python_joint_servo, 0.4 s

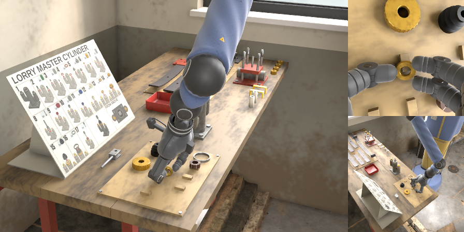R joints 105 -12 -132 78 -72 12 -64, 813 102 12, 17 -38 -91, -52 -82 24, 19, tips 0 -24 159, 15 17 160, -15 20 160. Torso joints 684. Base. Camera 775 1106 629, 2 -91 -41, -100 -3 2
arm.servo_j([1.834, -0.216, -2.298, 1.360, -1.252, 0.216, -1.111])
arm.gripper.move(0.019)
arm.move_thumb(0.000, -0.024, 0.159)
arm.move_index(0.015, 0.017, 0.160)
arm.move_middle(-0.015, 0.020, 0.160)
torso.move(0.684)
base.move(0.000, 0.000, 0.000)

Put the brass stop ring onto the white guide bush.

arm.gripper.move(0.004)
arm.move_thumb(0.000, -0.021, 0.158)
arm.move_index(0.015, 0.016, 0.160)
arm.move_middle(-0.015, 0.017, 0.159)
